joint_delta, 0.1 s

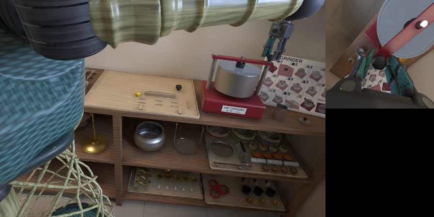R joints 99 33 72 49 105 85 -141, 994 -392 316, 0 0 -100, 42 91 0, 43. Torso joints 789. Base. Camera -118 -574 581, 69 49 -54, 63 -77 10

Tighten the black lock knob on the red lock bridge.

R498500504499497502408500 B500500500
